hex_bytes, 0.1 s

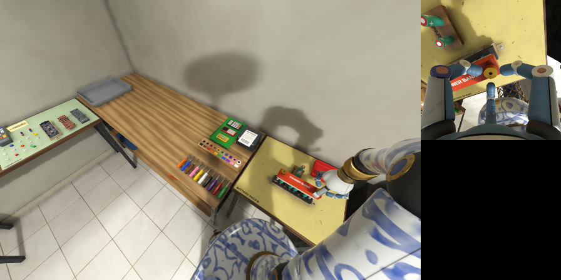R 470 603 210, 1 100 0, -5 0 -100, 35, tips 0 -25 133, 22 13 133, -22 12 133. Base. Camera 1504, 0 77 63, 100 0 0

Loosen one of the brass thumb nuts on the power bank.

7FF808832800800800C0B800800800800800800800800800800800800
